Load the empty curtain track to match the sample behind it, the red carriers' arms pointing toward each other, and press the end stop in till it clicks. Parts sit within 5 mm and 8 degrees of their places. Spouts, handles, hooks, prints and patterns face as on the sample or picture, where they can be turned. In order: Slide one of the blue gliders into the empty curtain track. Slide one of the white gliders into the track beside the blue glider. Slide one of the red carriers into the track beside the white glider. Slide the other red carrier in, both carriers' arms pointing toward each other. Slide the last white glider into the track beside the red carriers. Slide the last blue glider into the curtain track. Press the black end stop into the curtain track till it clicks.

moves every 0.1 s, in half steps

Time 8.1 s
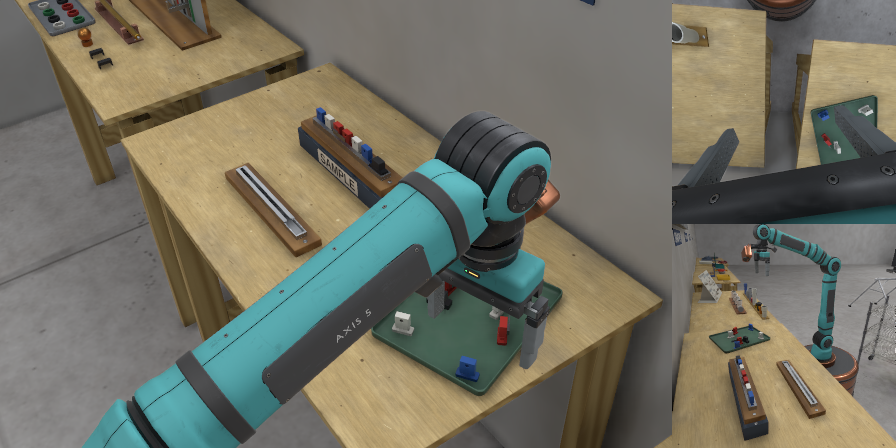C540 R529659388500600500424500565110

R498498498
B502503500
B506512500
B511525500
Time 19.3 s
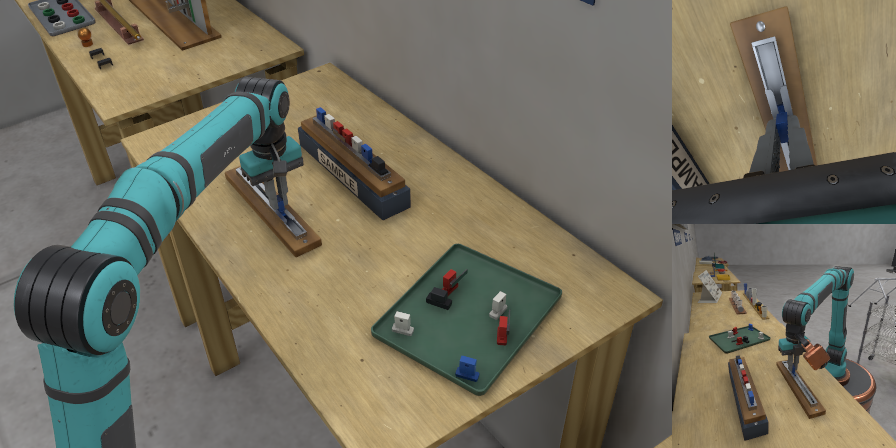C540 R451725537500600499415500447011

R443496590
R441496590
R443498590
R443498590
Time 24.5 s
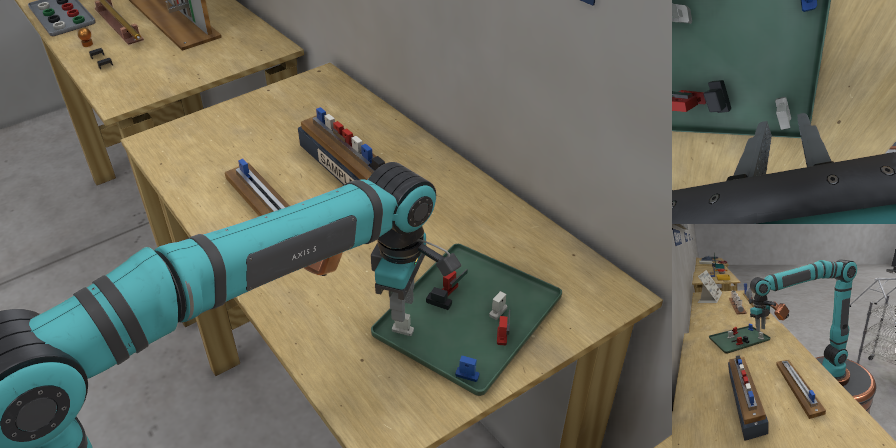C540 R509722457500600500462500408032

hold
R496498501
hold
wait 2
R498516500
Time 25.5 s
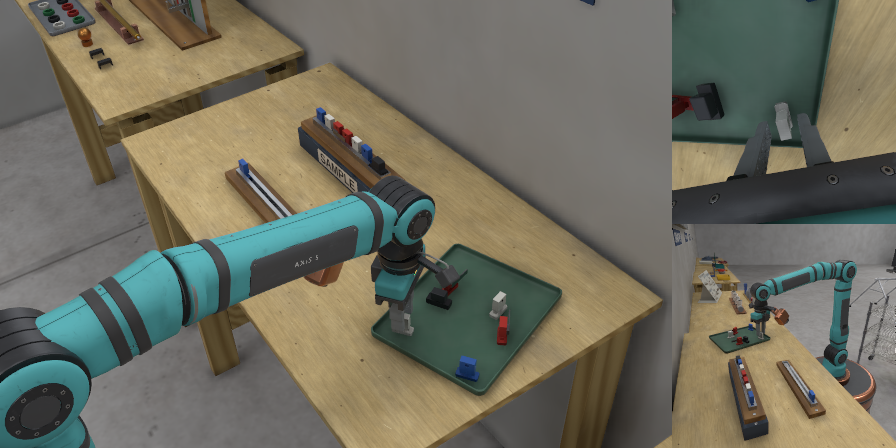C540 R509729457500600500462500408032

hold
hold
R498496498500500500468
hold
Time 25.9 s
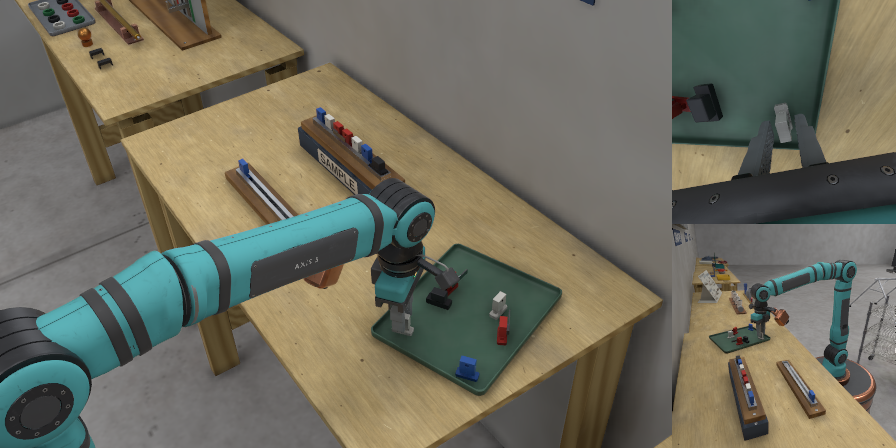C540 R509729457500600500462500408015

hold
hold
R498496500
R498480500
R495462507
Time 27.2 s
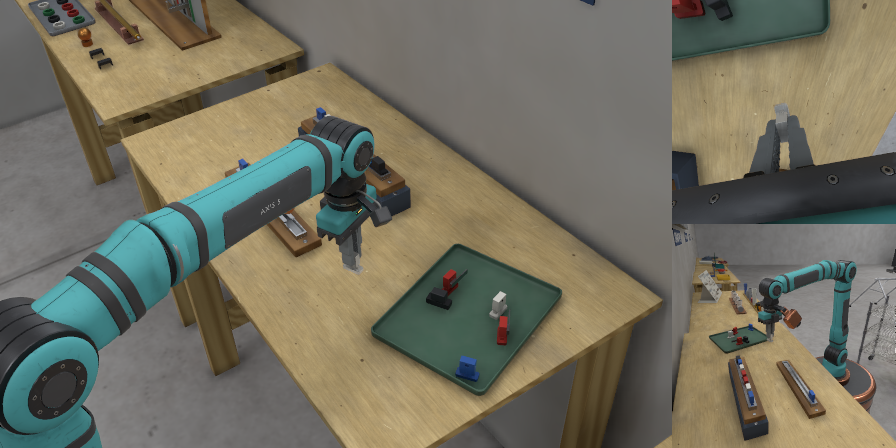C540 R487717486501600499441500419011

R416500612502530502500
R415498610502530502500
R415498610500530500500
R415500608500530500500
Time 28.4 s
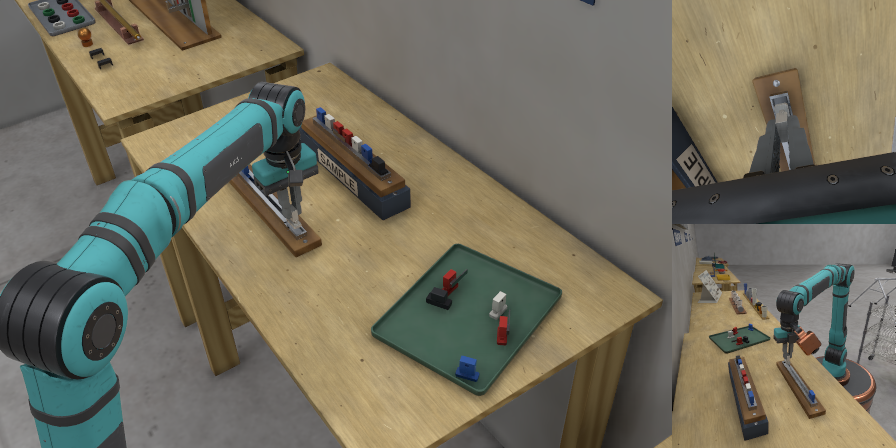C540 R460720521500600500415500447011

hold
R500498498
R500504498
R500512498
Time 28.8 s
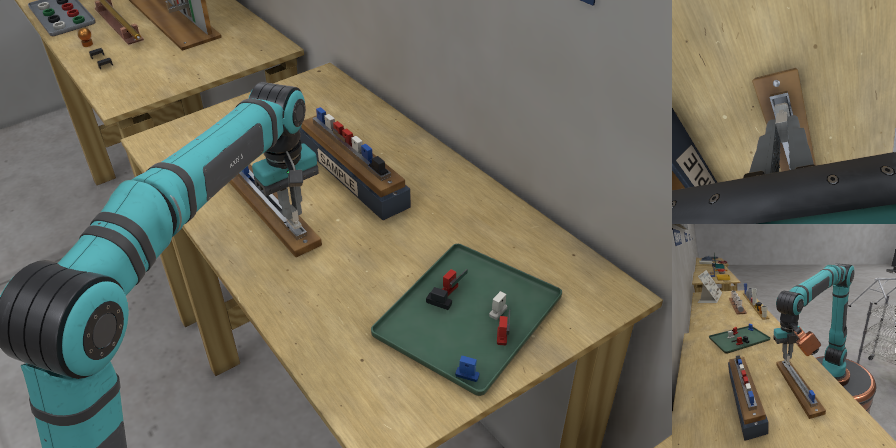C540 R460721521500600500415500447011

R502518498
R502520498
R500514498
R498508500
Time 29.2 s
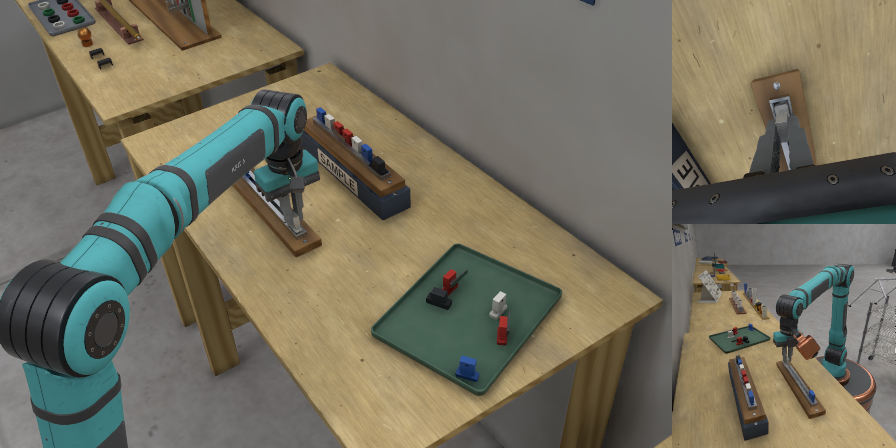C540 R460725522500600500415500447011

R493502507
R487498518
R474496540
R462496558
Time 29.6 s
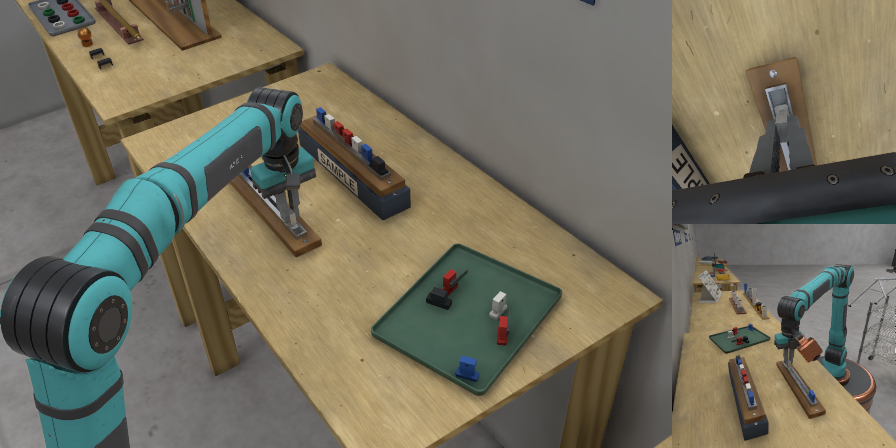C540 R458725526500600500415500447011

R449498578
R444500587
R441498592
R441498592
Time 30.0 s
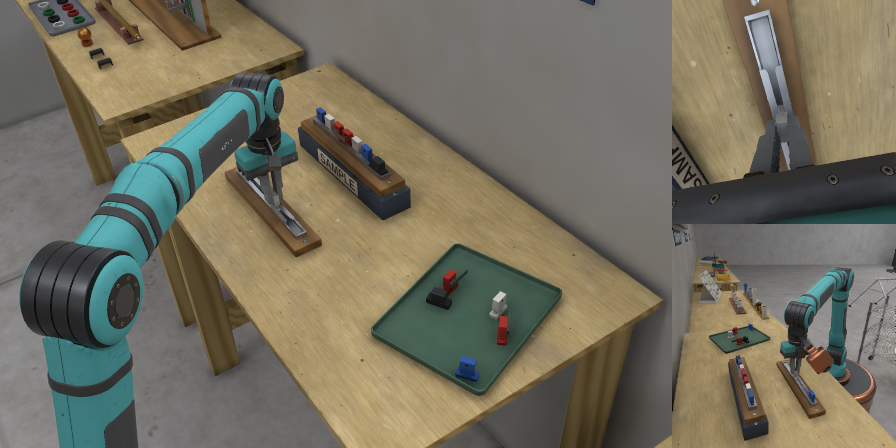C540 R448725541500600500415500447011

R441496590
R444496585
R452496574
R461498561
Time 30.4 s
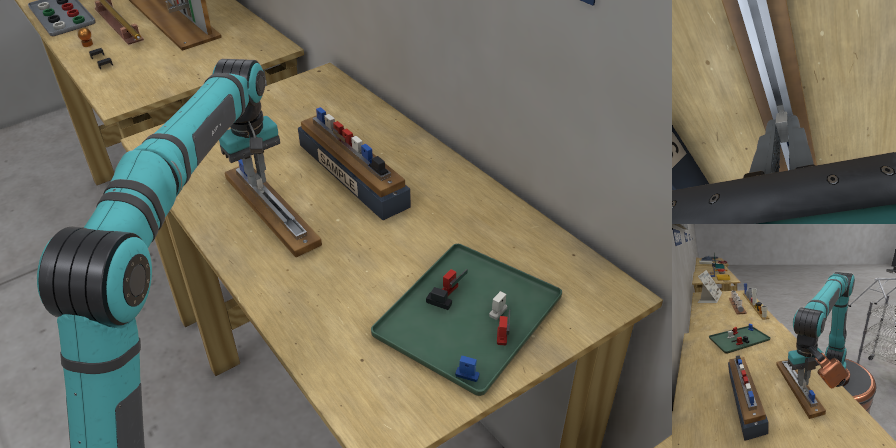C540 R439725556500600499415500447011

R472498543
R482498527
R490498514
hold
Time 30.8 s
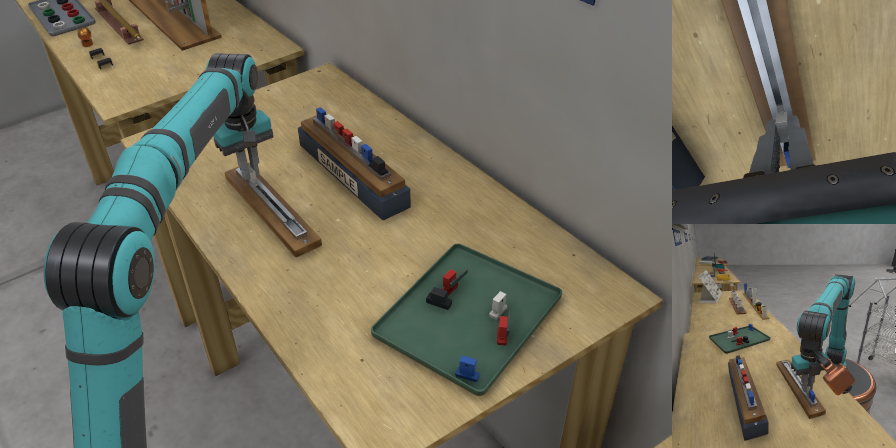C540 R435725561500600500415500447011

hold
hold
R502496498500500500521
hold
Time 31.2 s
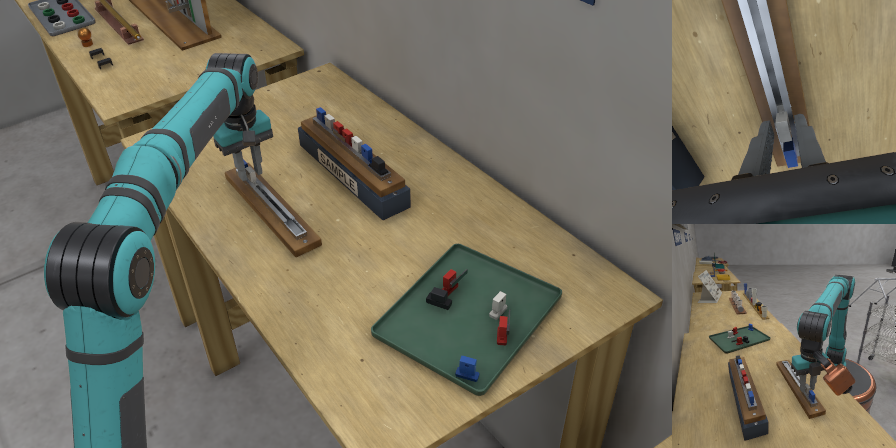C540 R435725561500600500415500447032

hold
hold
R499488496502502500500
R501470496502508500500
R514452486500518500500
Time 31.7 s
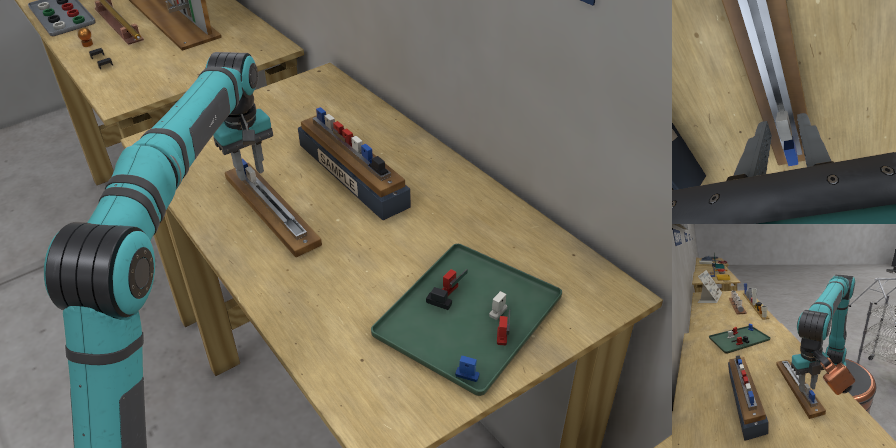C540 R435724561500600500415500448032

R537440466500526500500
R564450444500532500500
R585466422500534500500
R598484412500536500500
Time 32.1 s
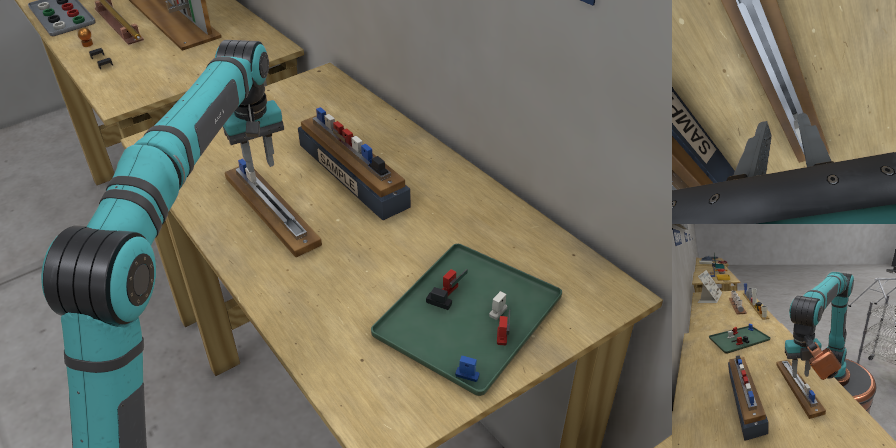C540 R445715553500600500407500463032

R603496408500536500500
R605498407500536500500
R605498407500536500500
R606496409500536498500
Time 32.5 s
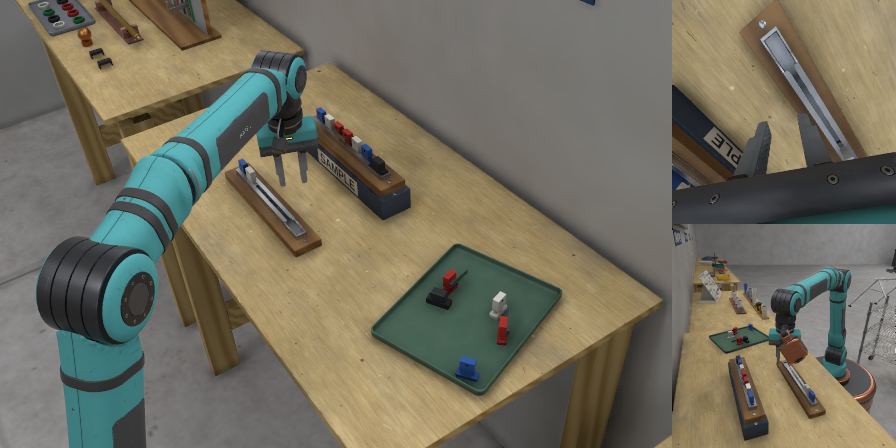C540 R463715538499600500401499485032

R605496407500536498500
R605496407500534498500
R605496407500534500500
R605498407500534500500
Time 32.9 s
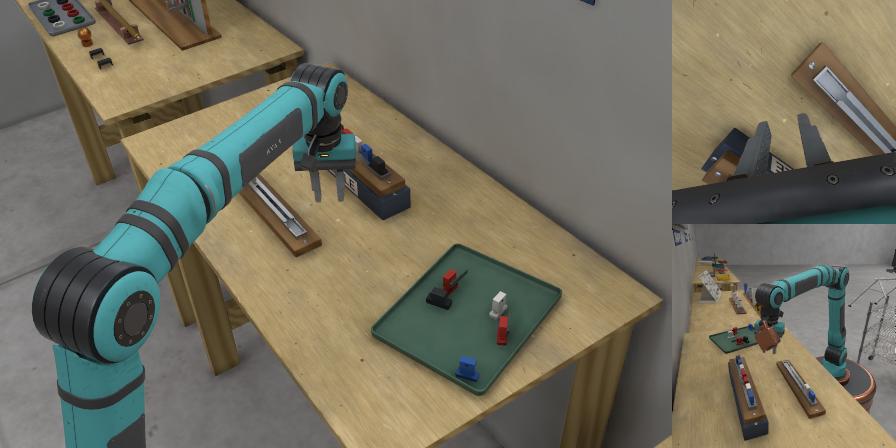C540 R481715523500600500400500506032

R605496407500536498500
R605498407500536498500
R603498408500536498500
R603498408500534500500
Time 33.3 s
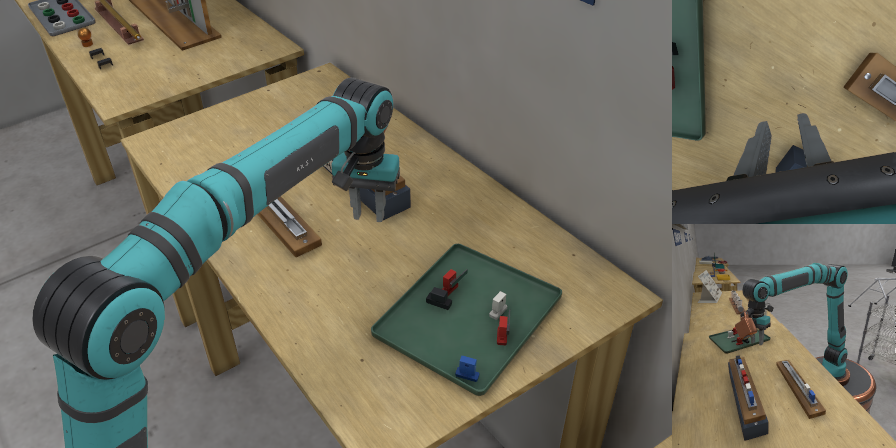C540 R499715507500600500404499527032

R604496410498536498500
R606496409498534498500
R604500410498536498500
R598508414500534498500
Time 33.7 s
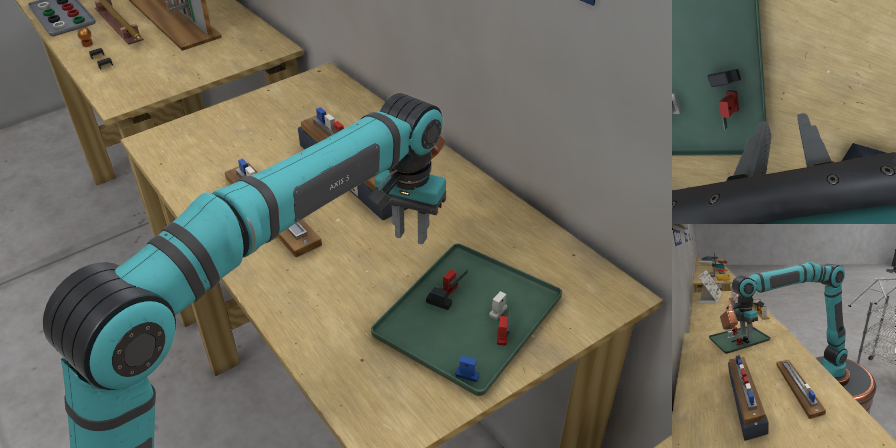C540 R518715492500600500412500547032

R586520424500536498500
R564530444500532498500
R539534466500526500500
R516528483500518500500
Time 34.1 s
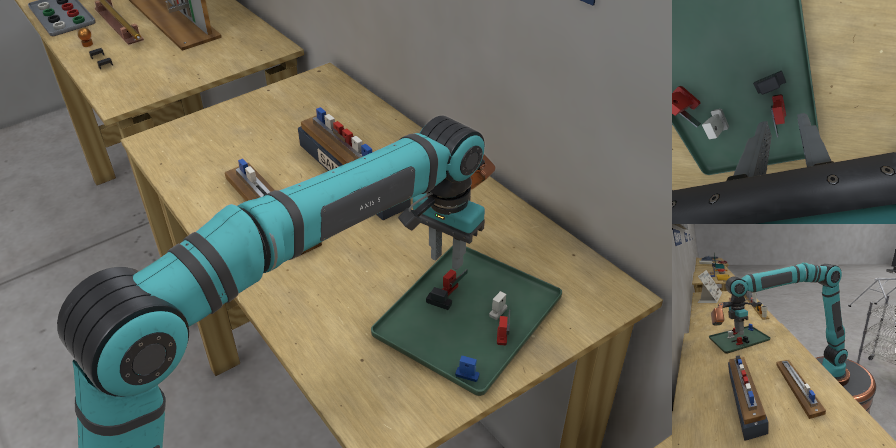C540 R530720481500600500423500563032

R503516493
hold
hold
hold
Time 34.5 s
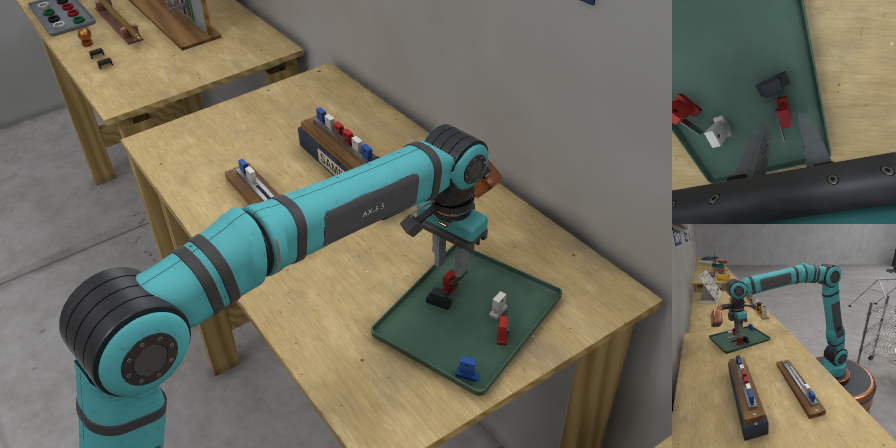C540 R531722480500600500425500567032

R498512500
R498526500
R498534500
R500528500
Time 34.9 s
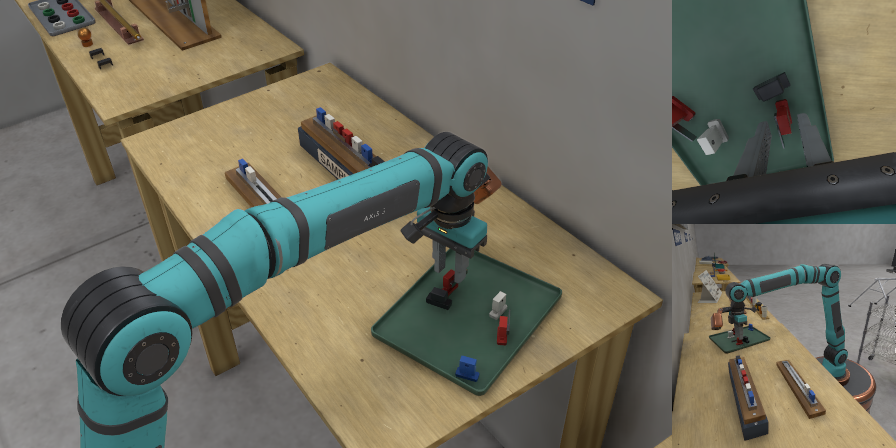C540 R531726480500600500425500567032

R500516498
R498506498
hold
R498498500500500498468
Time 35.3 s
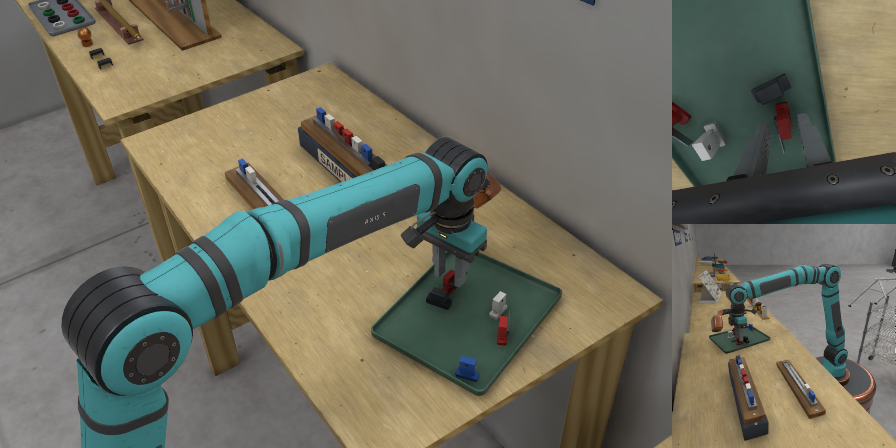C540 R531728480500600500425500567032

hold
hold
hold
R498494498
R496480499
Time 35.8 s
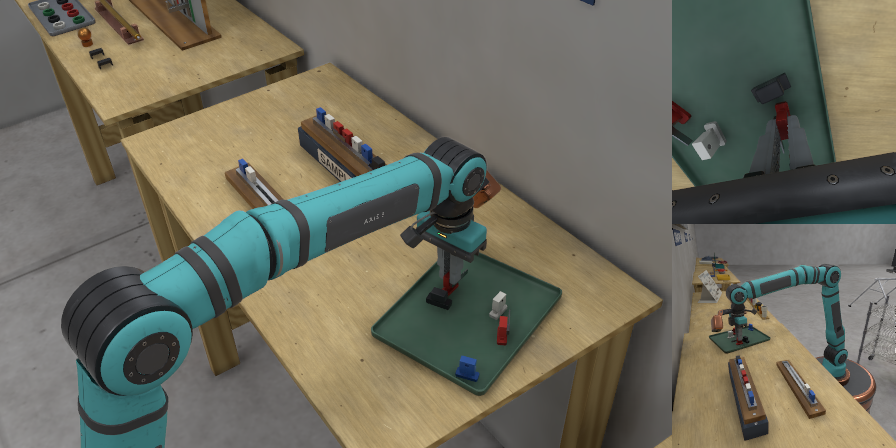C540 R531728480500600500425500567011

R494462501500502500500
R479448509500516500500
R465448519500530500500
R448456530500542500500
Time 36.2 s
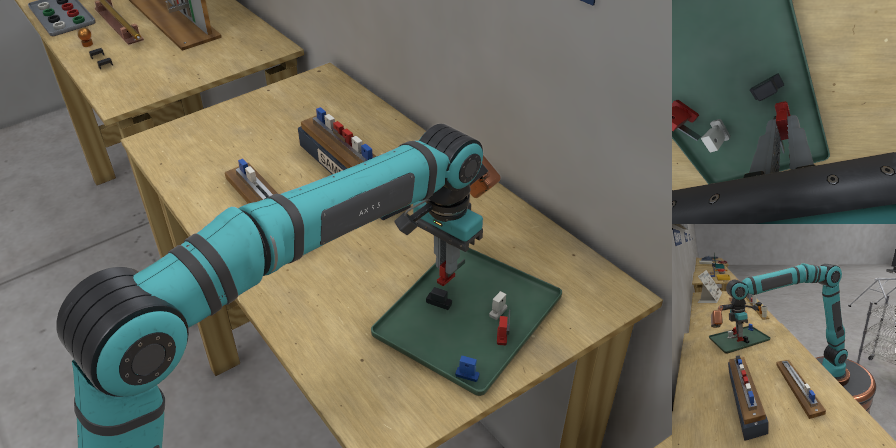C540 R529721482500600500431500572011

R439466536500546500500
R433478536500548500500
R431484537500546500500
R431490537500546502500
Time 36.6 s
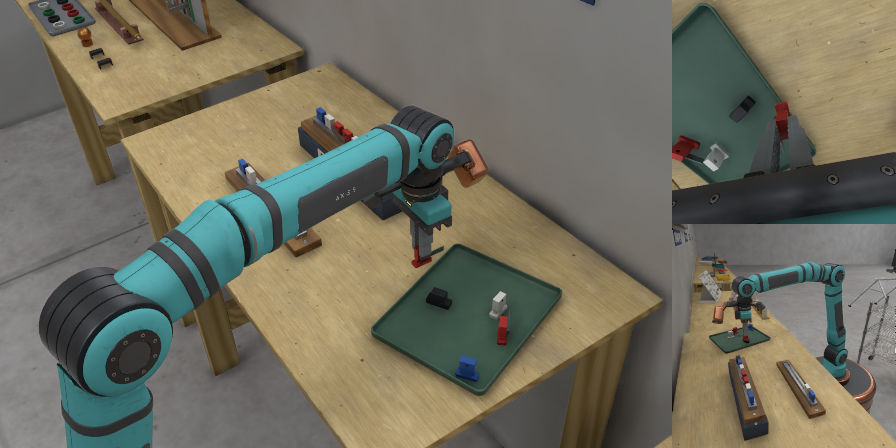C540 R518717488500600500454501589011

R431492539500546502500
R431494539502548500500
R431494539502548500500
R431496539500546500500
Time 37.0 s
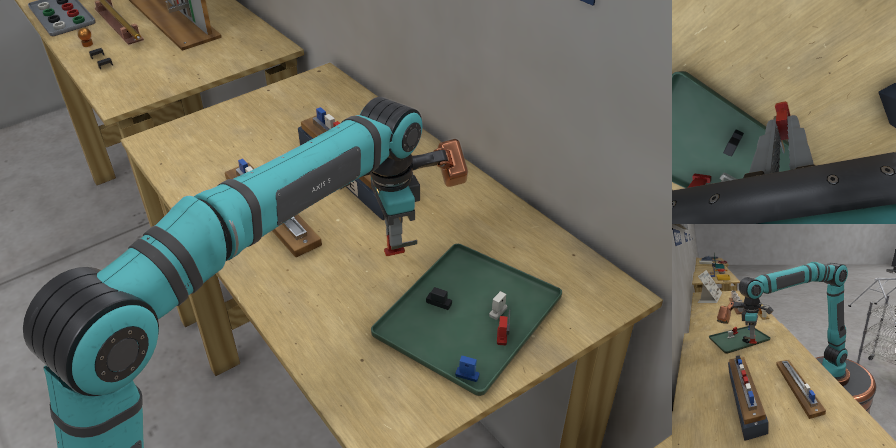C540 R506716495500600500480500598011

R431498539500546500500
R431500539500546500500
R431498539500548500500
R433496536500546502500
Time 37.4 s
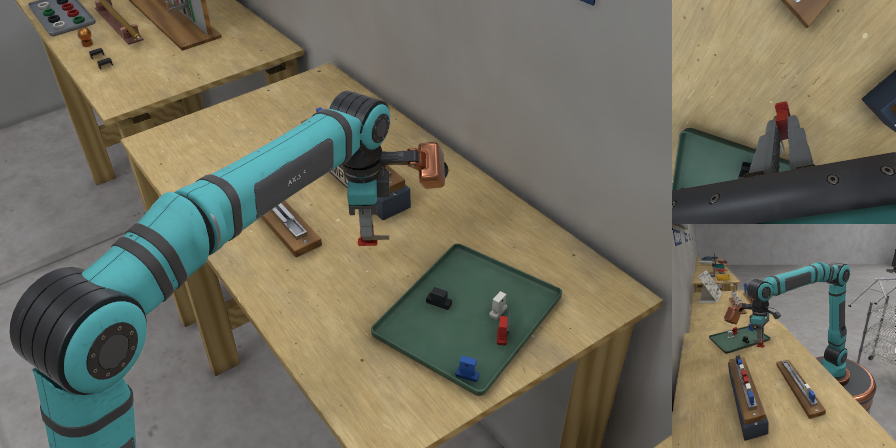C540 R494716501501600500508500600011

R433498538500546502500
R433498538500546500500
R431498539500548500500
R431496539500548500500
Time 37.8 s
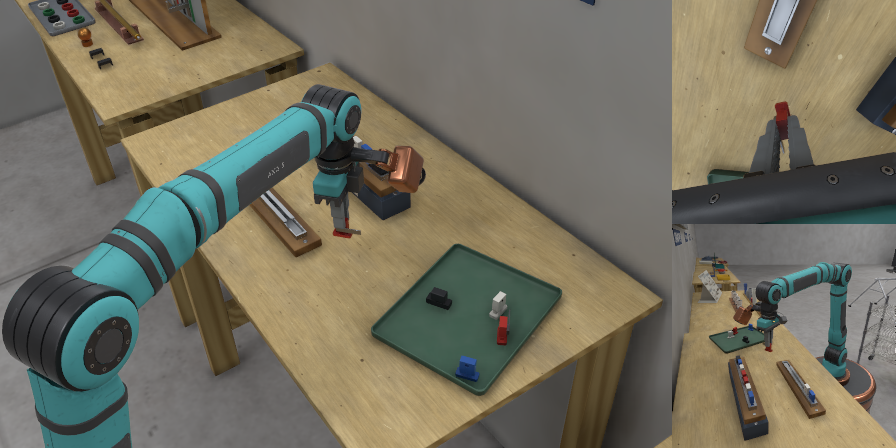C540 R483716508500600500536500593011

R433496536500546500500
R433498536502546500500
R433500536502546502500
R433504536500548502500
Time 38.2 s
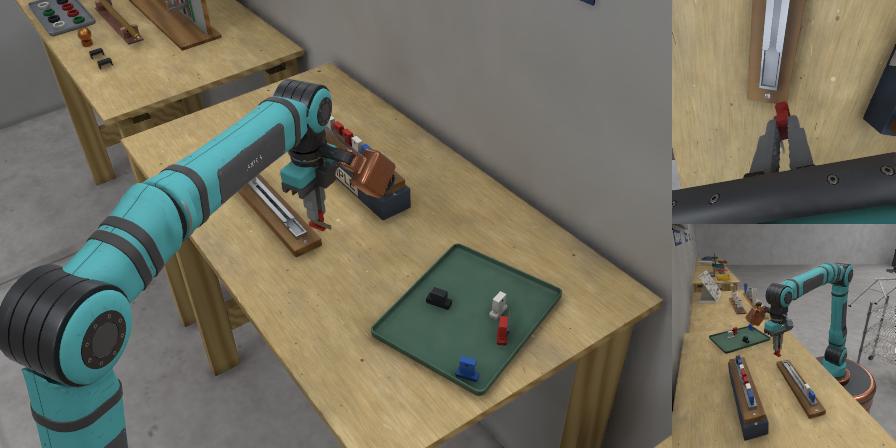C540 R471716515501600500561500579011

R435506536500546502500
R448512530500546500500
R463514520500544500500
R481510509500532500500
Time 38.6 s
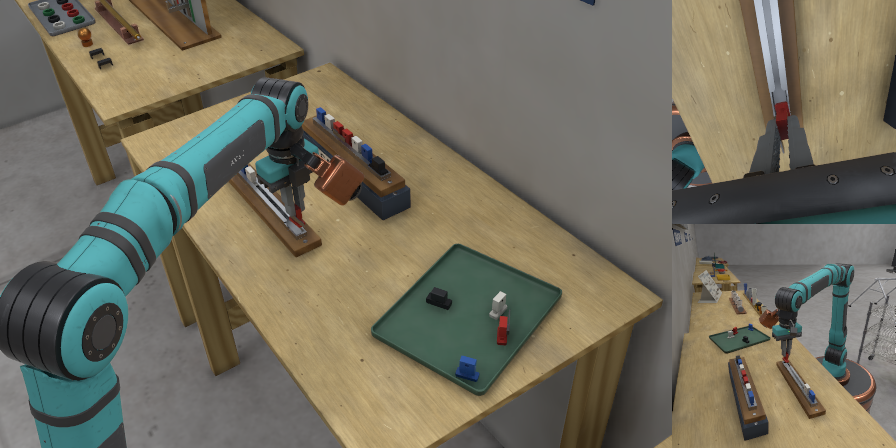C540 R461718521500600500580500559011

hold
hold
hold
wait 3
R501498496
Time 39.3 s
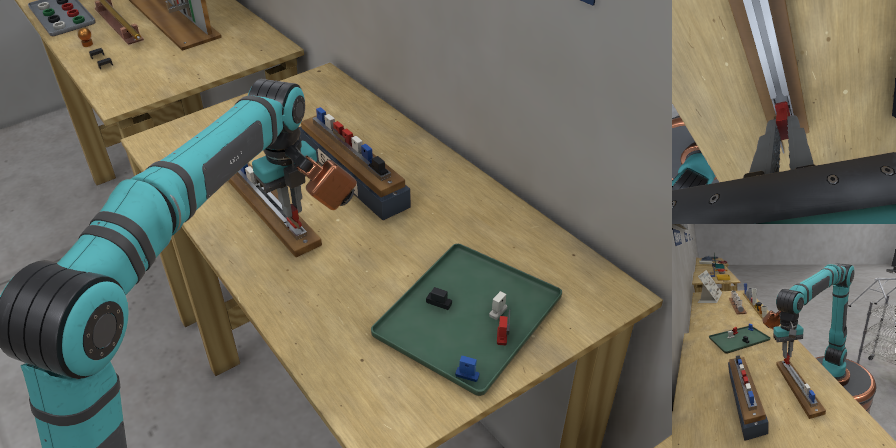C540 R460719521500600500584500554011

hold
hold
hold
R499504496
R499514496
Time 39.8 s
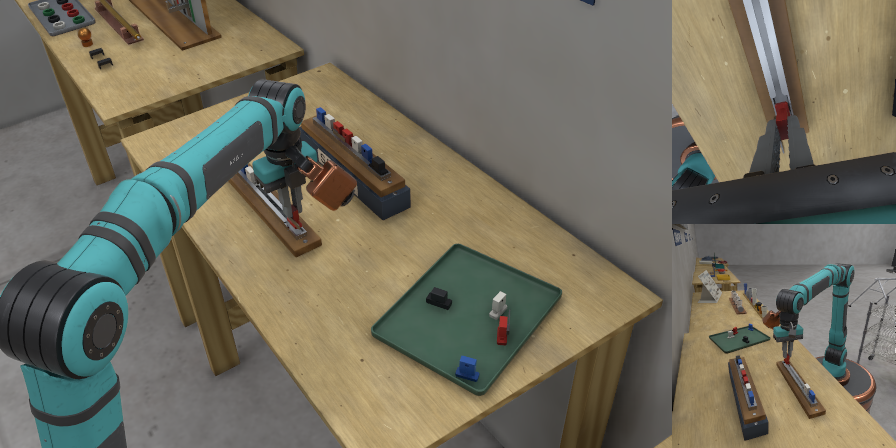C540 R461719521500600500584500554011

R499520496
R502520498
R500512498
R498506500
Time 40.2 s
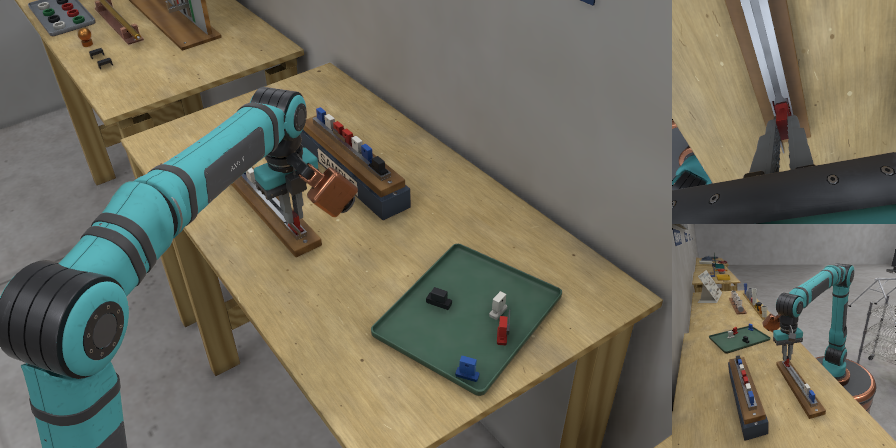C540 R461723521500600500584500554011

R493500507
R487498518
R477498536
R467498551
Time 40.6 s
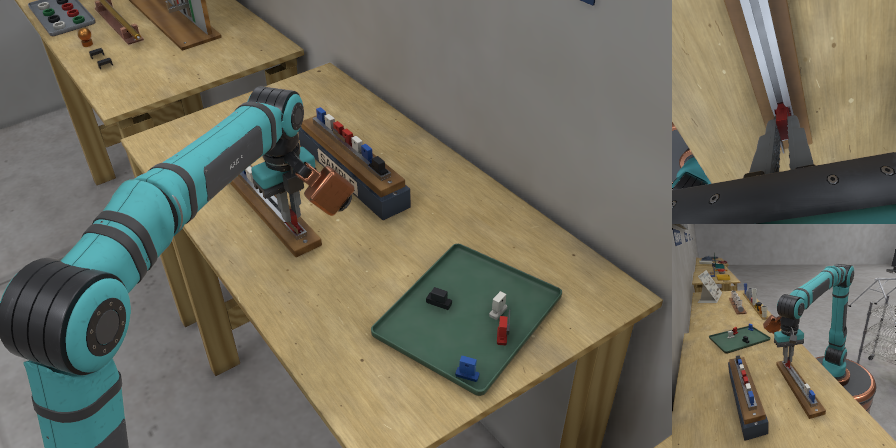C540 R459724524500600500584500553011

R461498561
R457498565
R457496565
R457496565
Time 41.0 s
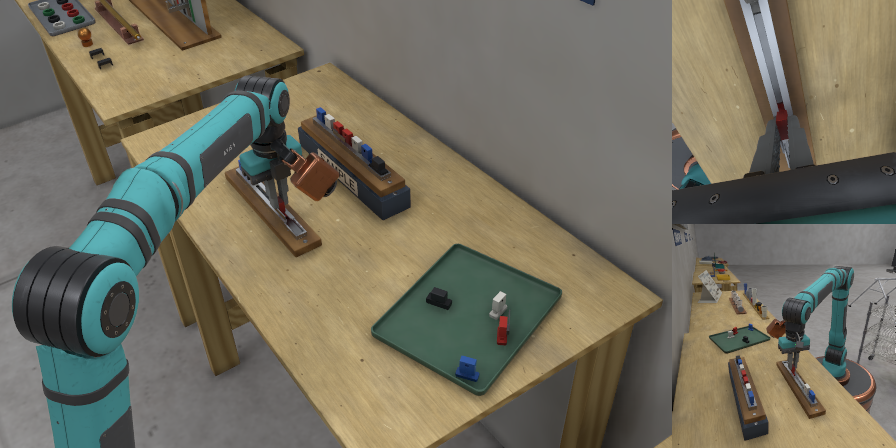C540 R452724535501600499584500554011

R459498563
R459498563
R463498560
R464496554
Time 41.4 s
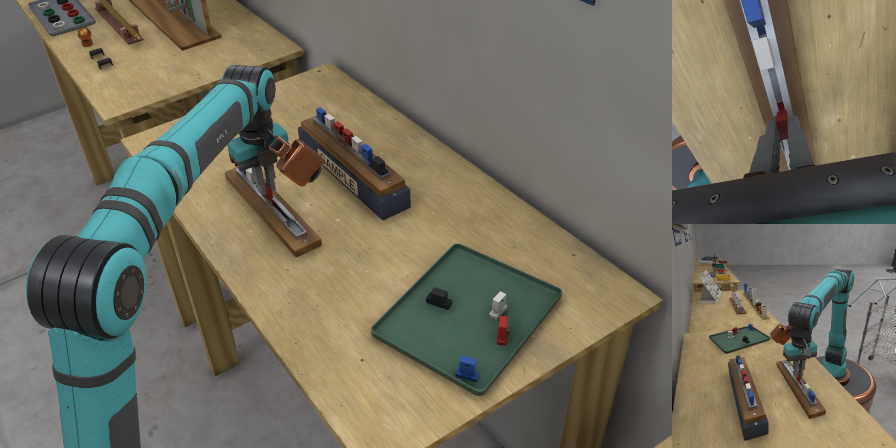C540 R445724545501600499584500554011

R474496540
R482498527
R490498514
hold
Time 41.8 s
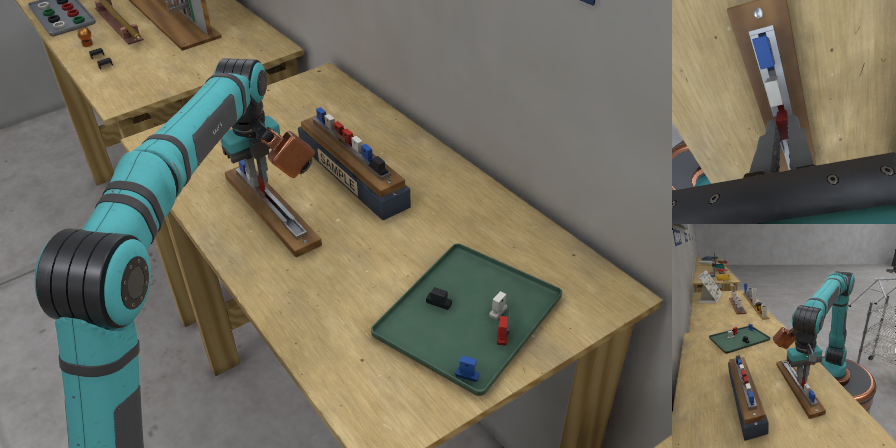C540 R441724552500600500584500554011

R500496498
hold
hold
hold
R499498496500500500521
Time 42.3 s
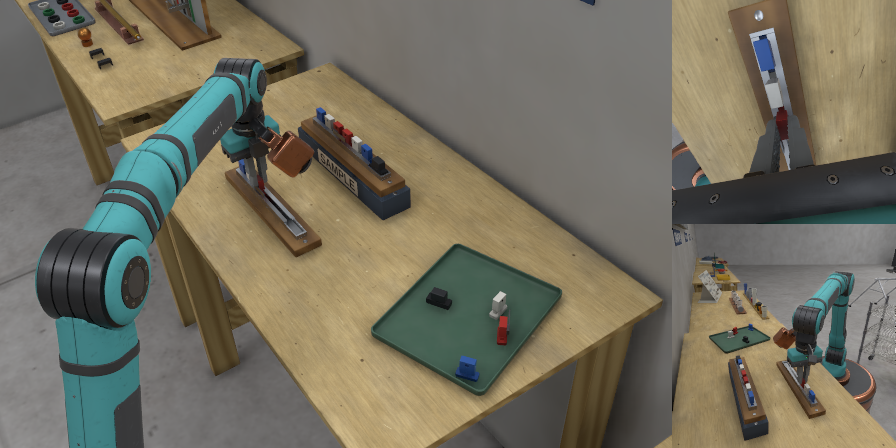C540 R441724553500600500584500554011

hold
hold
R500496498
R502494498
R507480493502504500500
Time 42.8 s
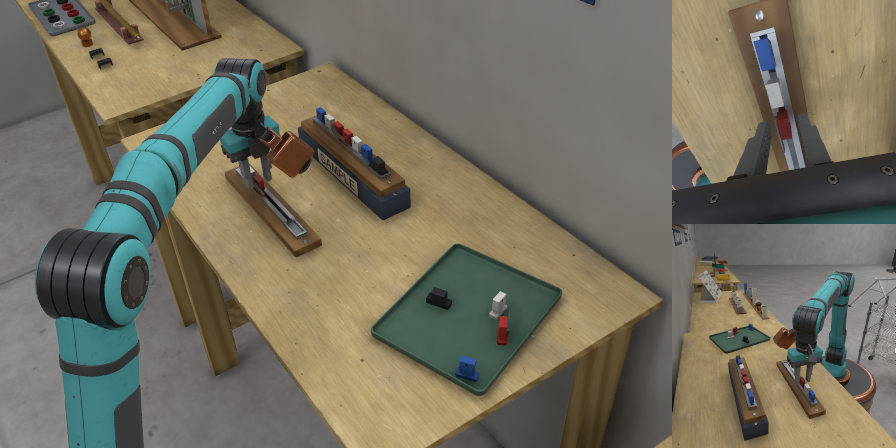C540 R440724553500600499584500554032

R518466483502508500500
R540454460502512500500
R561456438500514500500
R583466419500516500500
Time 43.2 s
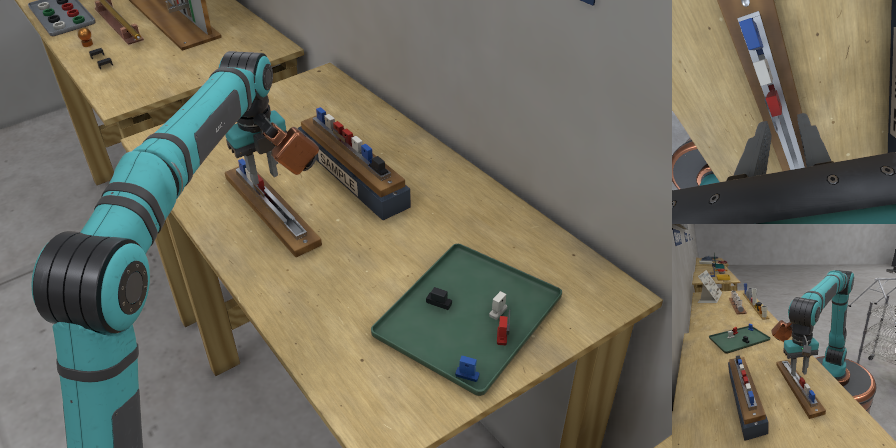C540 R446718548500600500587499549032

R592476409500518500500
R597486406500518500500
R597492406500518500500
R597496406498518500500
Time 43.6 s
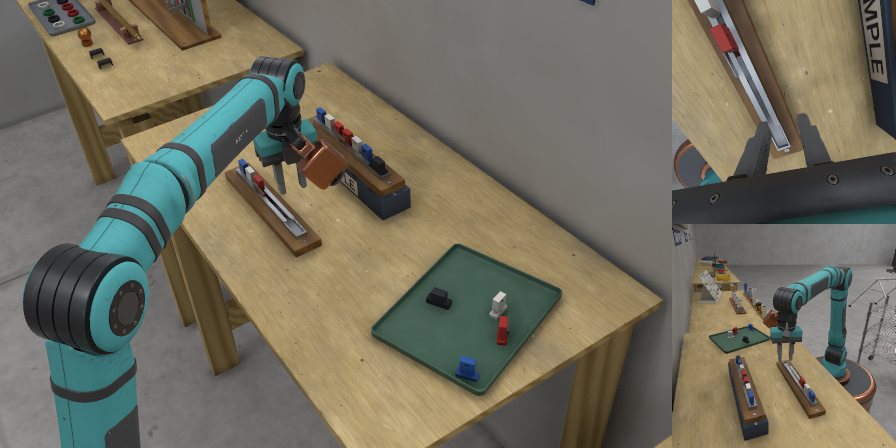C540 R462715533500600500592500539032

R597496405500518500500
R597496405500518500500
R599498404500518498500
R599498406498518498500
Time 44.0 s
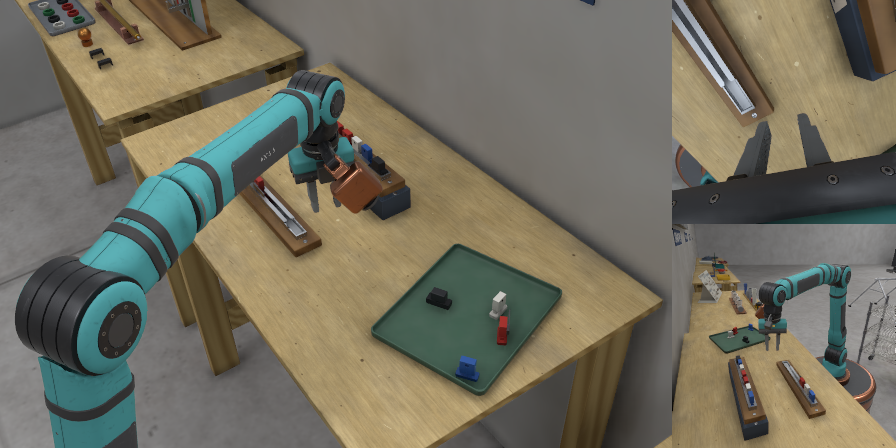C540 R479715517499600501596500529032

R597498406498518498500
R597498406500518500500
R597496406500518500500
R597496406500518498500
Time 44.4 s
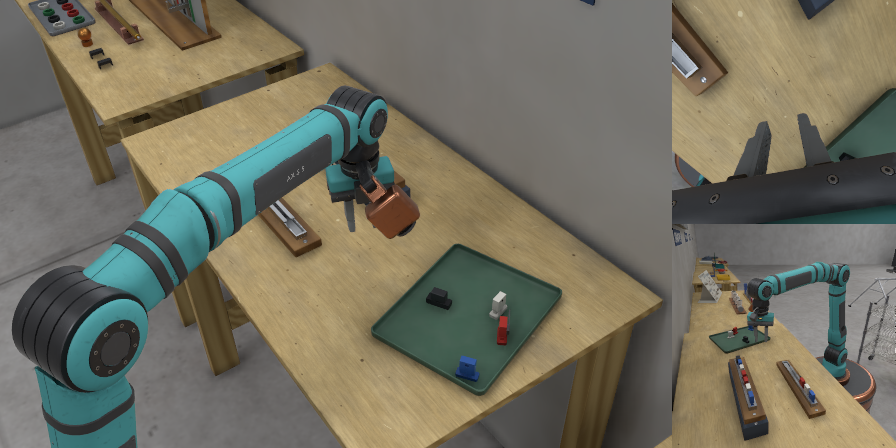C540 R497715501499600501598501518032

R597498406498518498500
R597498406500518498500
R597498406500518500500
R597498406500518498500
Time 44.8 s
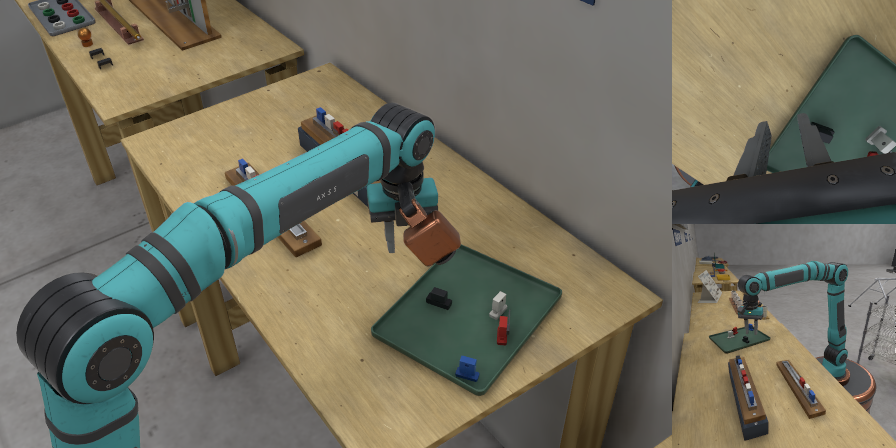C540 R514715485499600501600501507032

R595498407498518498500
R595498407498518498500
R595498407498518500500
R597500406500518500500
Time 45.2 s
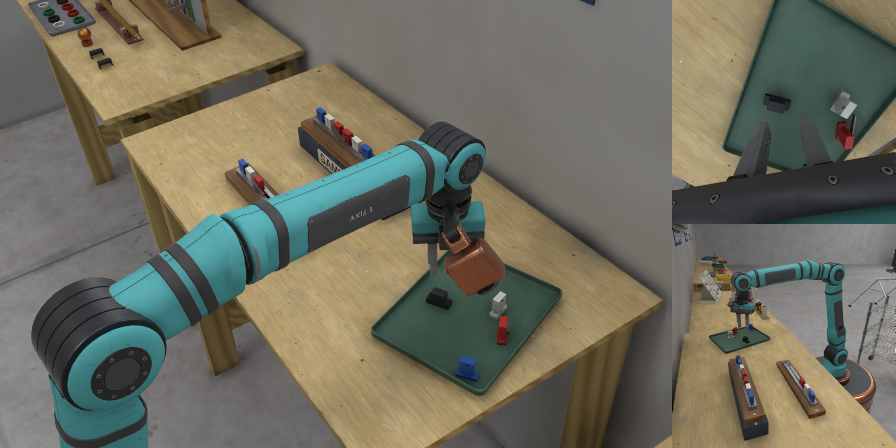C540 R531715469499600500600501497032

R595504409500518498500
R586514416500518498500
R572524430500518498500
R547532452498516498500
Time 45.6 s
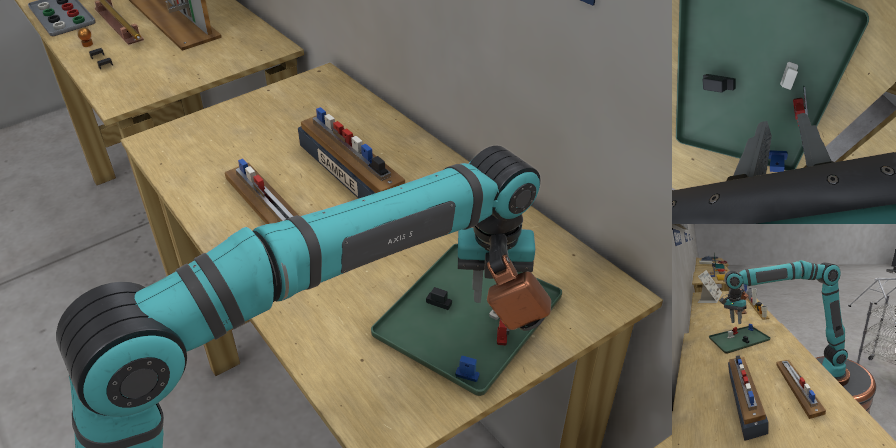C540 R545716456500600501599501487032

R524532474498512498500
R506520489
hold
hold
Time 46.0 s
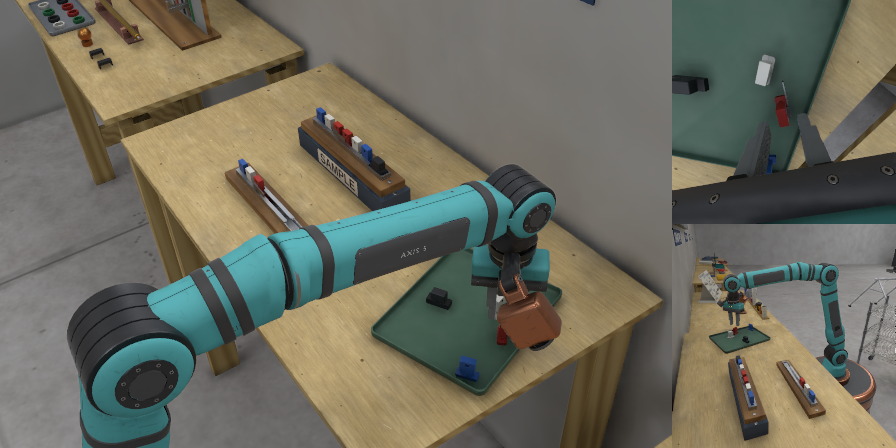C540 R550722451500600500598500481032

R498498500
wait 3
R494496501
R494496503
hold
